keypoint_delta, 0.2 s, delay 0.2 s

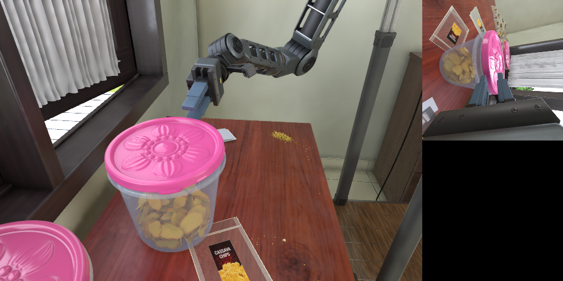R -46 249 535, -35 32 -88, -12 -95 -29, 23. Camera 1206, -1 51 86, 100 3 0

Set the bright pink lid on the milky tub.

R502493504501512508500514503
